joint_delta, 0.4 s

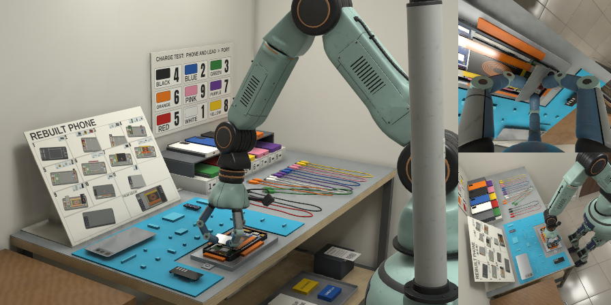R joints -4 28 118 20 29 -103, 413 76 29, -1 17 -99, 1 99 17, 29, tips 0 -22 132, 19 11 132, -20 11 132. Torso joints 290. Base. Camera -320 1192 614, 53 -81 -26, -84 -55 1

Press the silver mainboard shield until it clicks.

R489501500466489540501i500500500m500500500
